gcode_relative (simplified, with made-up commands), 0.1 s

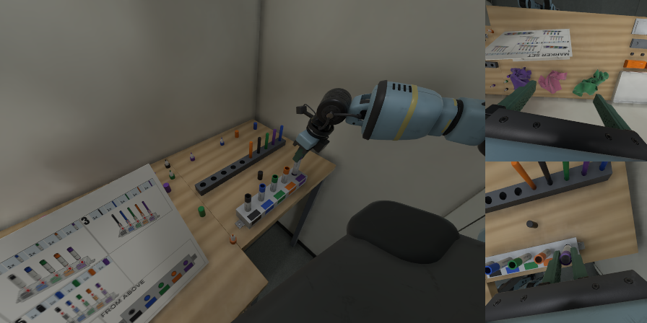R 486 -449 121, 26 4 -96, 17 -99 0, 19. L 464 374 490, 0 0 -100, 0 100 0, 110. Base. Head -31 42. Camera 182 -43 525, 63 -38 -67, -51 -86 0

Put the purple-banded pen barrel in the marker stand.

T1 G91 G1 X0.3 Y0.3 Z-7.8 A0.0 B0.0 C0.0 S0.0
